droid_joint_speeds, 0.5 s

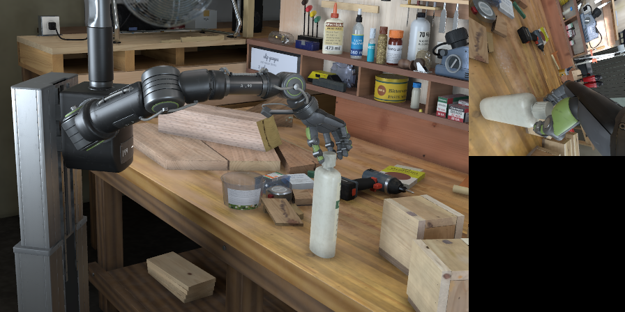R joints 123 20 56 62 -60 -47 -28, 658 -31 265, 30 -27 -91, 58 81 -5, 45, tips 16 18 113, 24 78 114, 7 82 114, -11 82 111, -28 83 97. Torso joints 815. Camera 700 -1643 731, -17 94 -29, 98 18 3

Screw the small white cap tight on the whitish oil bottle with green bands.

[-0.47, -0.33, 0.42, -1.21, 0.58, -0.73, -0.66, 0.45, 0.000, 0.000, 0.000, 0.000, 0.000, 0.000, 0.000, 0.000, 0.000, 0.000, 0.000, 0.000, 0.000, 0.000, 0.000, 0.000]
